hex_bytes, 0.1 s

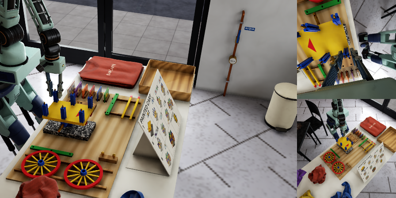R -375 904 1313, -1 100 -2, -98 0 20, 30. Base. Camera 1070, 4 57 82, 100 -7 0

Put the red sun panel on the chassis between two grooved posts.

7B67FD7D9800800800C81800800800
